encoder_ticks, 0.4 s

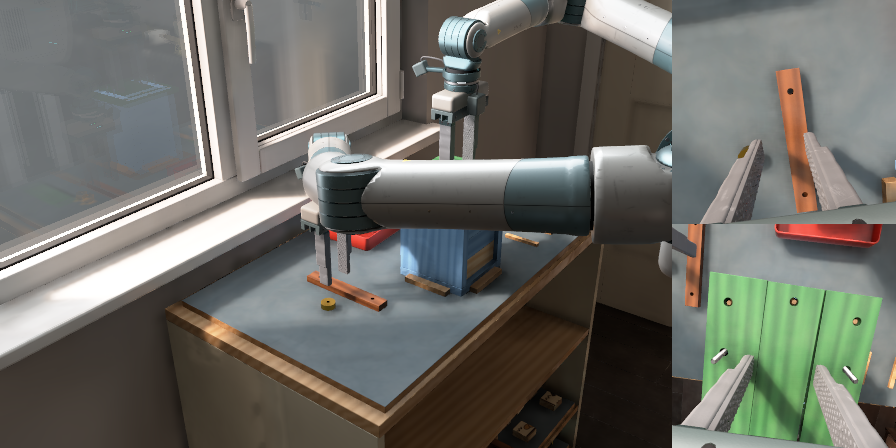R joints 105 29 -99 110 -78 84 -95, 546 -94 247, 0 0 -100, -10 -99 0, 67. L joints 85 21 -98 74 -93 79 -132, 708 112 67, 0 0 -100, -10 -99 0, 45. Torso joints 698. Base. Camera -33 1121 816, 52 -72 -45, -82 -57 -4
3243,2378,927,3301,1158,3009,972,67,3010,2281,934,2888,994,2946,548,45,698,0,0,2048

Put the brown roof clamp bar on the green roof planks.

3303,2450,956,3316,1220,3064,921,67,2977,2268,921,2896,967,2917,577,45,699,0,0,2048
